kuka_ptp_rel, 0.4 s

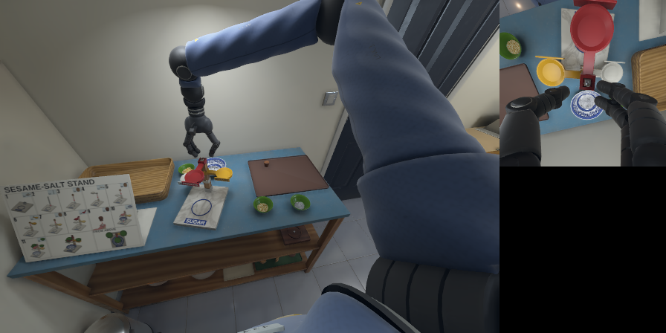R joints 120 23 -117 99 -69 25 103, 787 -68 266, 0 3 -100, 48 88 3, 45, tips 0 -35 176, 15 33 178, -15 33 178. Torso joints 727. Base. Head -22 40. Camera 136 -35 703, 71 -28 -64, -37 -93 0

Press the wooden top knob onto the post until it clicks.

PTP_REL {A1 1.26, A2 5.23, A3 -4.55, A4 -1.25, A5 0.45, A6 0.29, A7 -8.32}
GRIP(45.5)
